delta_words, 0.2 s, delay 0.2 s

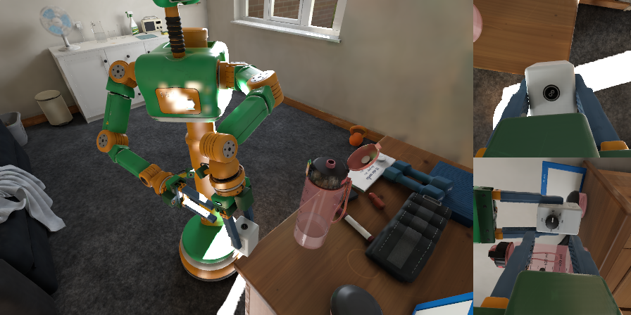R -74 464 366, 81 1 -58, -2 100 0, 40. L 7 468 304, 20 97 -15, -59 -1 -81, 46. Camera 585, -1 63 78, 100 2 0

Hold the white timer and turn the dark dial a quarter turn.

R right 0 tipaway 0 L left 7 up 9 away 3 tipaway 0 close 10
